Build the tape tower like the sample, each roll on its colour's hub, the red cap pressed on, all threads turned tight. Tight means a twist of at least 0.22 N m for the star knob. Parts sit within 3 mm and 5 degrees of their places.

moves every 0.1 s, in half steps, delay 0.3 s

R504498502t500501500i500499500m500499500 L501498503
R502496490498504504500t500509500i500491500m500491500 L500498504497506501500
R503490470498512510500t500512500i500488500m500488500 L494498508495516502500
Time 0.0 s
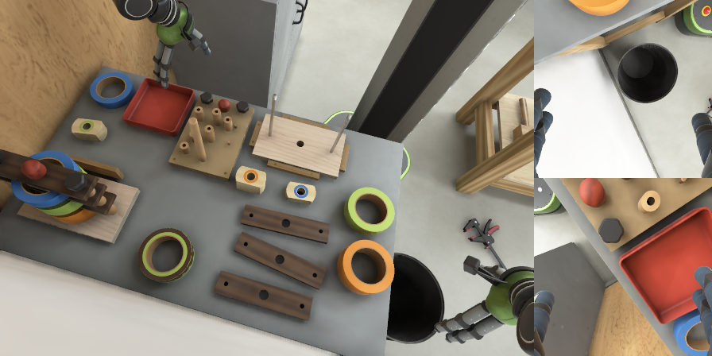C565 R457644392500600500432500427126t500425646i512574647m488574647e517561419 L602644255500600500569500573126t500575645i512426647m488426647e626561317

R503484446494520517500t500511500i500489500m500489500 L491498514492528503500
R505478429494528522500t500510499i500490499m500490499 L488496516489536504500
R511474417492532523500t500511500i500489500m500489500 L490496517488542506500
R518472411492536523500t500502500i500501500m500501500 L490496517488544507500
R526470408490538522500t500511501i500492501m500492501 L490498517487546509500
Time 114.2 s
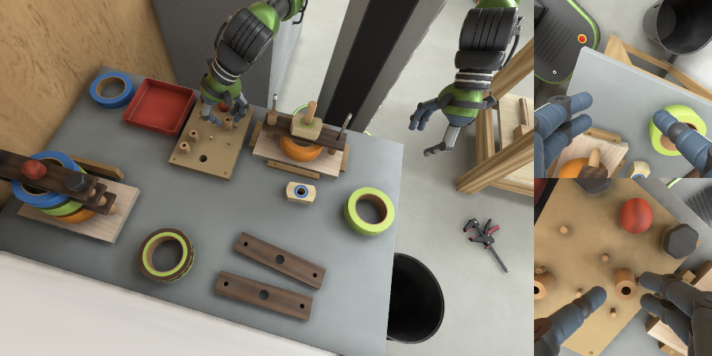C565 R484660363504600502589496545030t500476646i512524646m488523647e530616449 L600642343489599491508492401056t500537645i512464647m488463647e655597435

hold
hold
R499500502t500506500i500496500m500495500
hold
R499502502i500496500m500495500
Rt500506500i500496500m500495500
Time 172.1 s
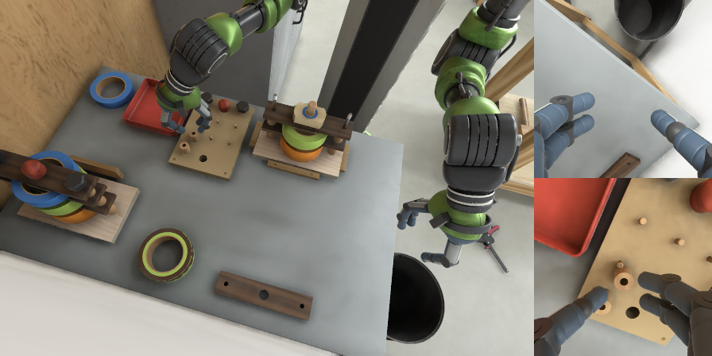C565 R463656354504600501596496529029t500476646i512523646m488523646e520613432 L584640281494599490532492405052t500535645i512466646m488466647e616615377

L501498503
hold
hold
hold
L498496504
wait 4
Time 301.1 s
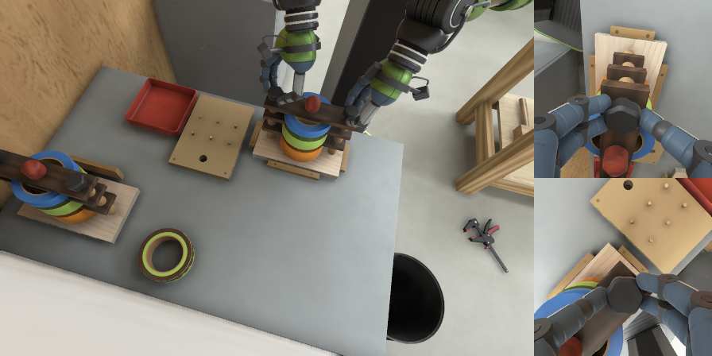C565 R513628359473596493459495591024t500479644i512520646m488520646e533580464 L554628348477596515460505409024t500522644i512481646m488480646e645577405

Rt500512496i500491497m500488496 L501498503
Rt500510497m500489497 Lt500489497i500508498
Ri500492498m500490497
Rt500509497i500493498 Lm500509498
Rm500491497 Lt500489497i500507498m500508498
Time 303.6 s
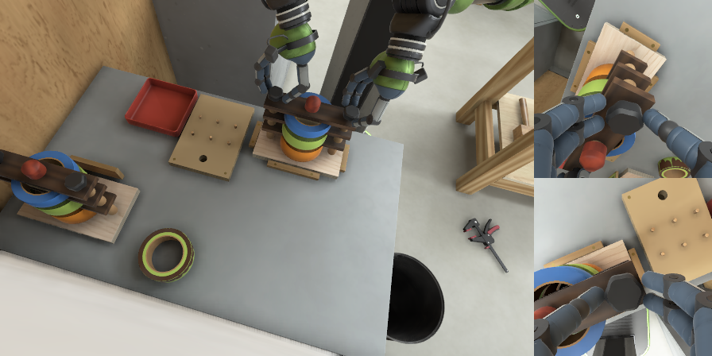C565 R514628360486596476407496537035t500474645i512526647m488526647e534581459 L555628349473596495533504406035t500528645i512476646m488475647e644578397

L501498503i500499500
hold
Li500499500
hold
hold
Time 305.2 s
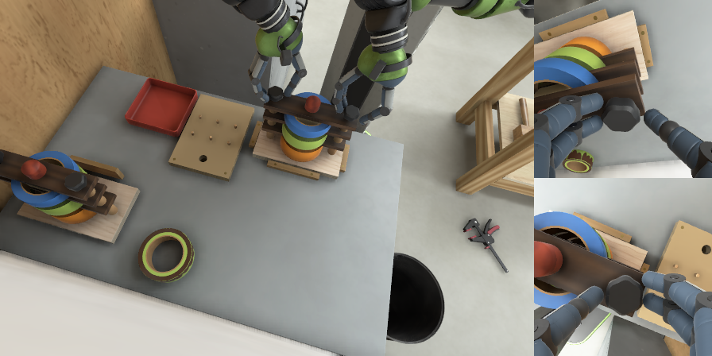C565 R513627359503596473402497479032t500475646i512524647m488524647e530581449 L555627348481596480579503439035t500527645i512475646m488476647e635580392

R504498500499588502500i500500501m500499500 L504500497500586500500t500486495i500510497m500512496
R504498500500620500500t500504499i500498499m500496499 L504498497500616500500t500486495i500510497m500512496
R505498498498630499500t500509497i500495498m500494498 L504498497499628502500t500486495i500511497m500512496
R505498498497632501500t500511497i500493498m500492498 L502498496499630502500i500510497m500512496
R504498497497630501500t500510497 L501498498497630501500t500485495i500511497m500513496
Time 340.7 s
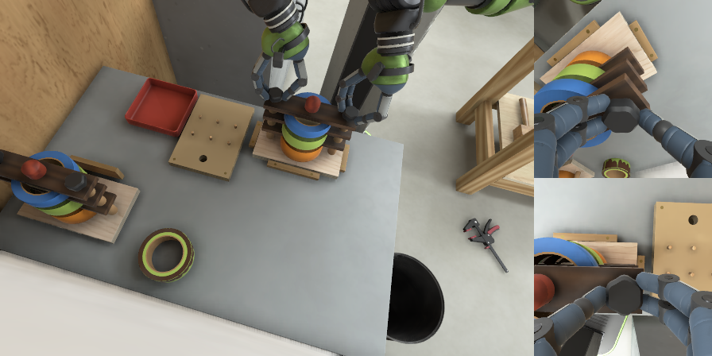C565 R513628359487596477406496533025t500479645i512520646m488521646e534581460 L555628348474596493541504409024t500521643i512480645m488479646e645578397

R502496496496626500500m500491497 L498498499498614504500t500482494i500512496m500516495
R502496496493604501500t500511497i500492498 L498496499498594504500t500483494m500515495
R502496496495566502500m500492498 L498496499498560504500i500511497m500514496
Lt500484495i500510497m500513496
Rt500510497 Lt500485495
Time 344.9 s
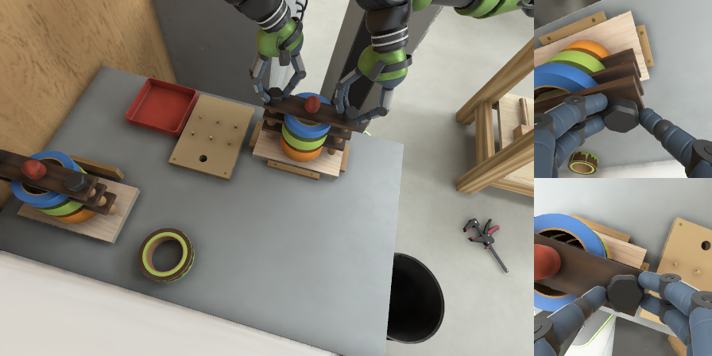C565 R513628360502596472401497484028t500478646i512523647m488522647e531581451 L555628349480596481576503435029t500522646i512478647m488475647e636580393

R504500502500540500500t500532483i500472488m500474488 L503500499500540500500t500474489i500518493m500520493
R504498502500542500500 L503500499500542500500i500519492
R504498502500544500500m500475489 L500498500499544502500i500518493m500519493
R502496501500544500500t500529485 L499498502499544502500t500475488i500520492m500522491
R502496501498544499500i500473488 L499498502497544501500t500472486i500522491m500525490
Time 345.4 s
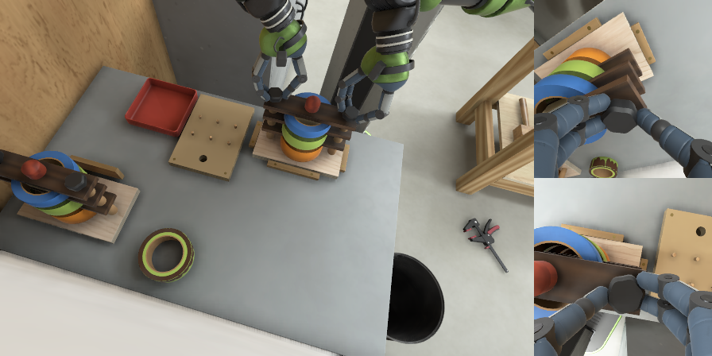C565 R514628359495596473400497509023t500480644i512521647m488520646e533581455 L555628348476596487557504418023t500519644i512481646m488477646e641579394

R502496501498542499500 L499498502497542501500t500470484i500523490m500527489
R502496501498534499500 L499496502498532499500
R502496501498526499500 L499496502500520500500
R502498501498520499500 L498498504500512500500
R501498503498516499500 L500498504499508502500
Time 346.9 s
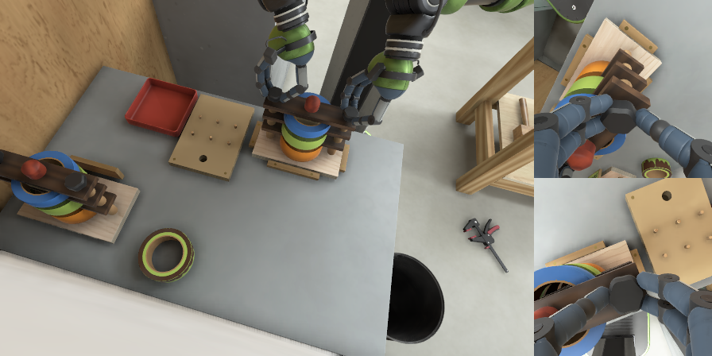C565 R514628359483596479416497554023t500481644i512521647m488520646e535580463 L555628348473596496525503403022t500519644i512482646m488477646e646577398

R501496503498508499500 L500498504500508500500
R501498503500498500500 L501498503500500500500
hold
hold
hold
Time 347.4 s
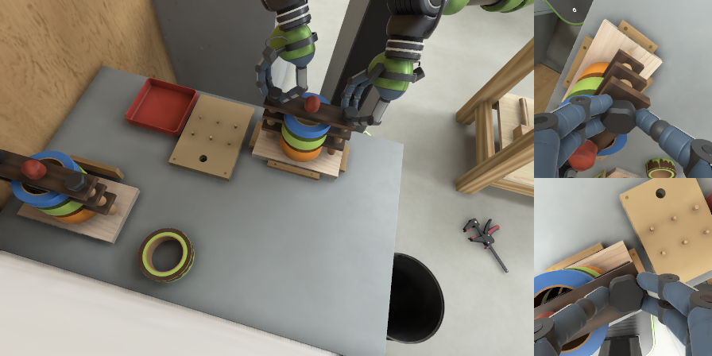C565 R514628359481596479419497558023t500481644i512521647m488520646e535580464 L555628348472596497522504403022t500519644i512482646m488477646e647577399

hold
R501498503500506500500 L501498503500506500500
R501498503500510500500 L501498503500510500500
R501498503498514499500 L501498503500514500500
R502498501498516499500 L501498503498516499500
R502498501498518499500t500528487i500472488m500474489 L501498503498518499500
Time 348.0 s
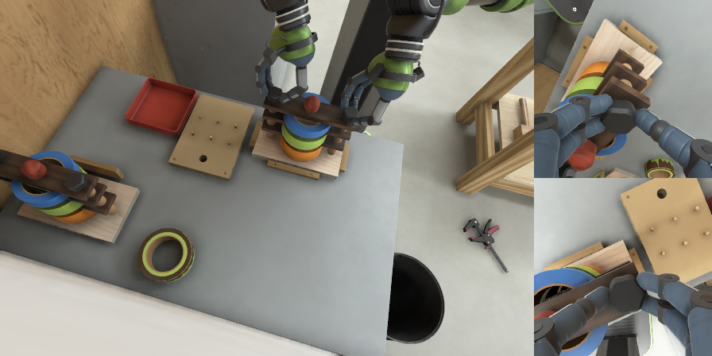C565 R514628359481596480419496558023t500481644i512521647m488520646e535580463 L555628348473596498522504403022t500519644i512482646m488477646e646577399

R502498501500518500500 L501498503497518501500
R502498501500514500500 L501498503499514502500
R502498501500510500500 L501498503500510500500
R502498501498508499500 L501498503500508500500
R501498503498508499500 L501498503498508499500
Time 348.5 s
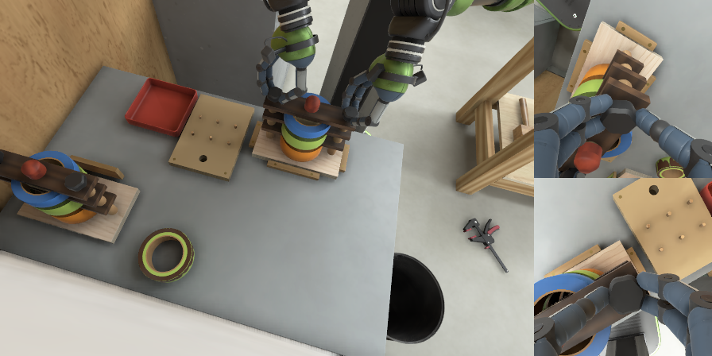C565 R514628359479596482425496566023t500481644i512521647m488520646e535580464 L555628347472596500513503401022t500519644i512482646m488477646e647577400

L501498503500508500500
R502498501500508500500 L501498503500508500500t500471485m500527488
L501498503500508500500
R502498501500508500500 L501498503497508501500
R502498501498508499500 L501498503497510501500
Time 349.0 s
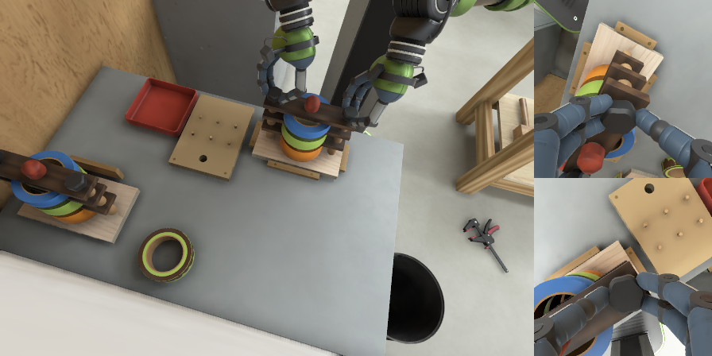C565 R514628359479596483428496569023t500481644i512521647m488520646e535580464 L555628347472596501509504400022t500519644i512482646m488477646e647577401

R502498501498508499500
R501498503500498500500 L501498503500498500500
hold
hold
hold
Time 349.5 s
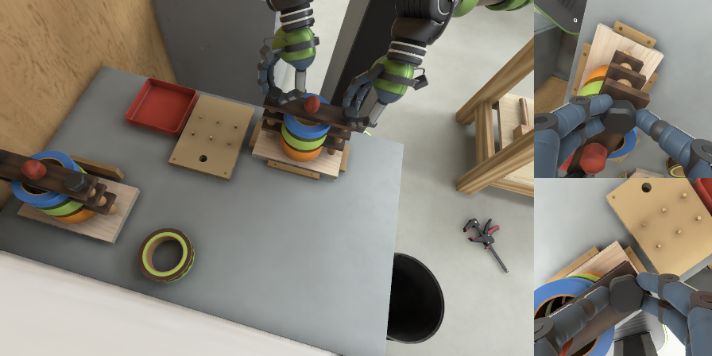C565 R514628359478596483430496571023t500481644i512521647m488520646e535580464 L555628347472596502506503400022t500519644i512482646m488477646e648577401

hold
Rt500518493i500483494m500484494
Rt500503499i500497499m500497499
Rt500499500i500501500m500501500
Rt500498500i500502500m500502500
Rt500497500i500503500m500503500
Rt500494500i500506500m500506500
Rt500490501i500509500m500508500
Rt500492501i500506500m500506500
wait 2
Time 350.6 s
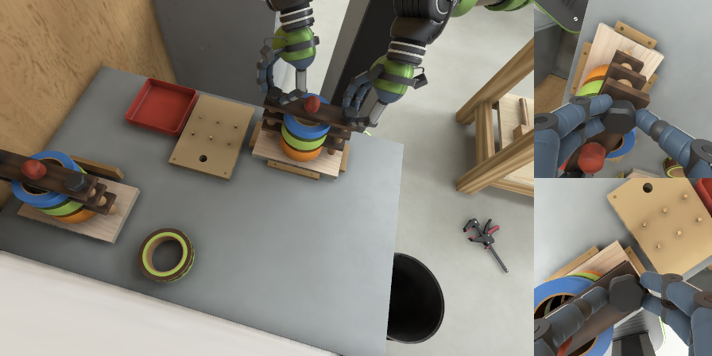C565 R514628359479596483429496570034t500475644i512526647m488526646e535580464 L555628347472596501508504400022t500519644i512482646m488477646e647577401

R500488504
R496462509501500498500
R483438521504502495500 Lt500472486i500523490m500528488
R462432542511502485500
R442438561517502479500
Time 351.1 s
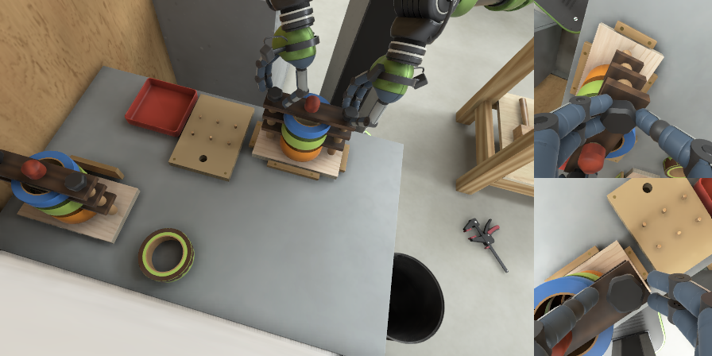C565 R513626359479596483429496570045t500469645i512531647m488530647e535580464 L555628347472596501508504400022t500519644i512482646m488477646e647577401

R432452574520502472500
R432464574520504472500
R440472567517502477500
R453480553514502484500
R472488536
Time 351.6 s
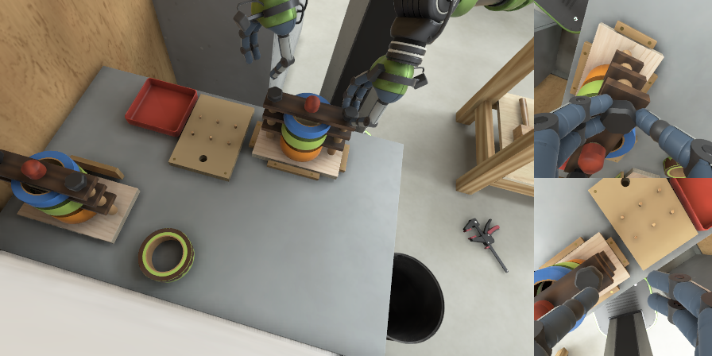C565 R503615371493600493429500571045t500469645i512531647m488530647e536581460 L555628347472596501508504400022t500519644i512482646m488477646e647577401

hold
hold
hold
hold
hold
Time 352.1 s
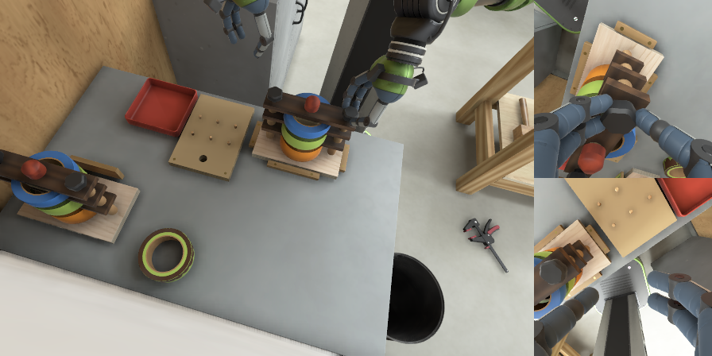C565 R497612378500600499430500571045t500469645i512531647m488530647e535581457 L555628347472596501508504400022t500519644i512482646m488477646e647577401

L502498501500506500500
L502498501500512500500
L502498501500516500500
L502498501498516499500
L502498501498518499500
L502498501500518500500
L501498503500498500500
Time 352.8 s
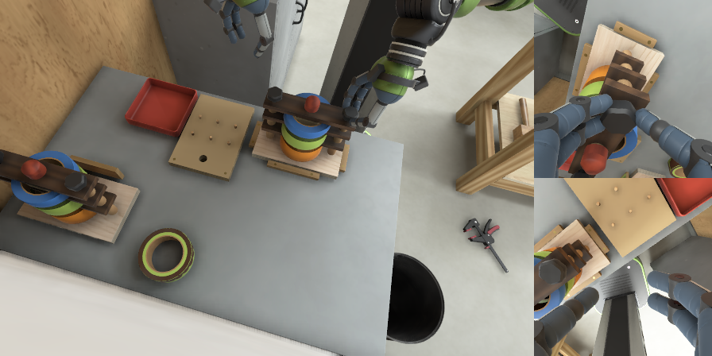C565 R497612378500600500430500571045t500469645i512531647m488530647e535581457 L555628347472596503503504400022t500519644i512482646m488477646e647577402

hold
hold
hold
hold
Lt500480492i500516494m500521492
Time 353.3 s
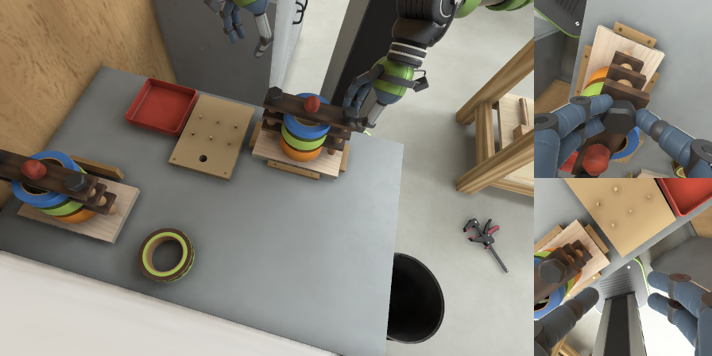C565 R497612378500600500430500572045t500469645i512531647m488530647e535581457 L555628347473596503502504400022t500519644i512482646m488477646e647577401

Lt500494498i500505498m500506498
Lt500501500i500499500m500499500
L502500501t500502500i500498500m500498500
Lt500503500i500497500m500497500
Lt500504500i500495500m500496500
Lt500510500i500489500m500492500
Lt500508501m500494500
Lt500506501i500494500m500498500
hold
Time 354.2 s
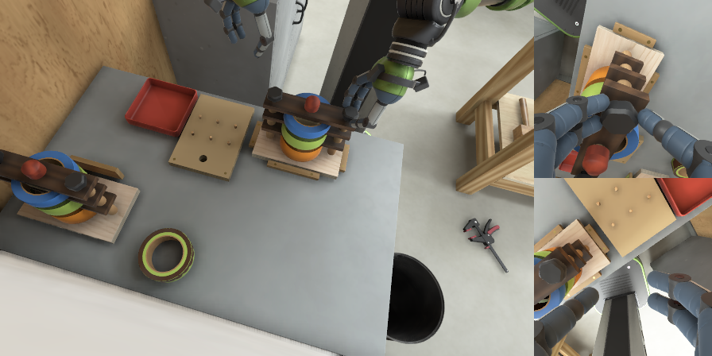C565 R497612378500600500430500572045t500469645i512531647m488530647e535581457 L555628347473596503502504400031t500524644i512477646m488473647e647577402

L504492502
L507468499t500501500
L518444495499498497500
L548436483500492491500
L578442471500484482500
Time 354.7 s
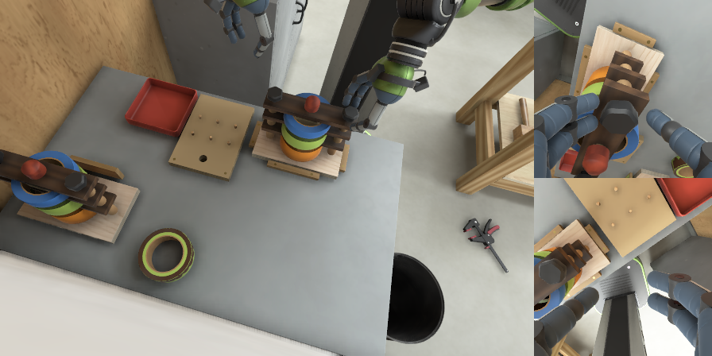C565 R497612378500600500430500572045t500469645i512531647m488530647e535581457 L555627347473596503501504400044t500531645i512470646m488469647e647577402

L604456458499478475500
L613466454498474471500
L614472454499474469500
L606478457500476471500
L590480463502482477500
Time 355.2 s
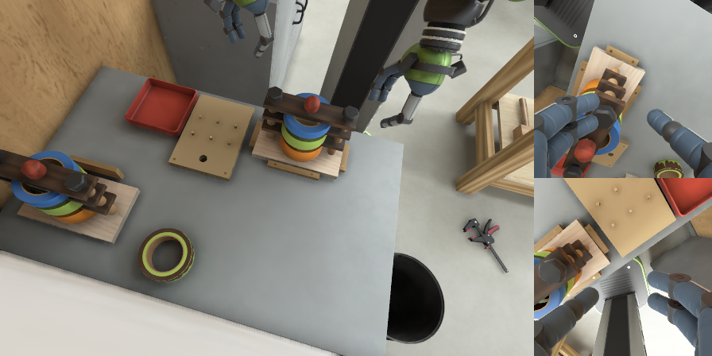C565 R497612378500600500430500572045t500469645i512531647m488530647e535581457 L571616341484599500513502401045t500532645i512470646m488469647e647576406

L574486471501488483500
L546490482
hold
hold
hold
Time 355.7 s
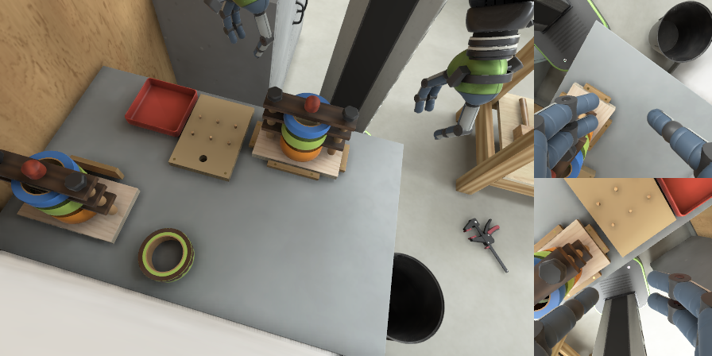C565 R497612378500600500430500572045t500469645i512531647m488530647e535581457 L589612333499600500525501403045t500532645i512470646m488469647e643576411

hold
hold
hold
hold
L500500500
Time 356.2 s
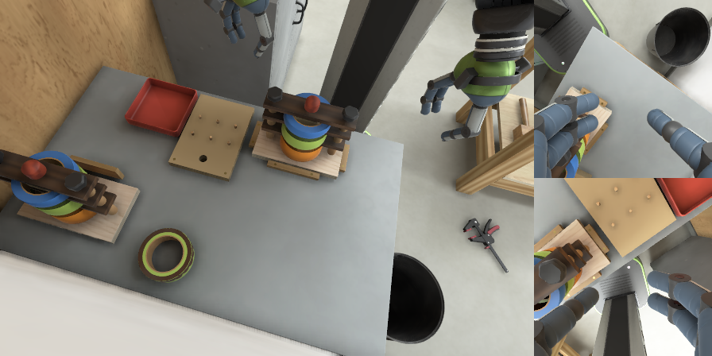C565 R497612378500600500430500572045t500469645i512531647m488530647e535581457 L590612333500600500525500403045t500532645i512470646m488469647e643576411

hold
hold
hold
hold
hold
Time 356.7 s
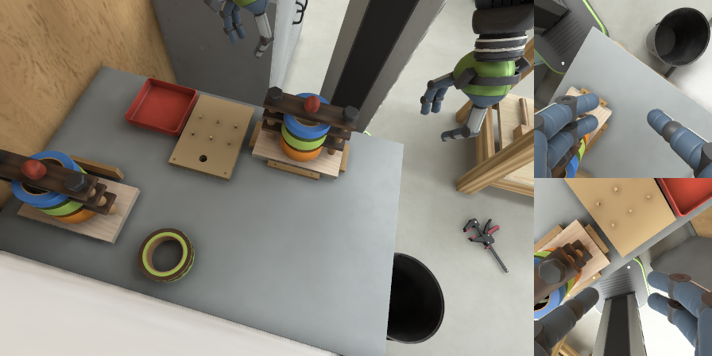C565 R497612378500600500430500572045t500469645i512531647m488530647e535581457 L589612333500600500525500403045t500532645i512470646m488469647e643576411

done
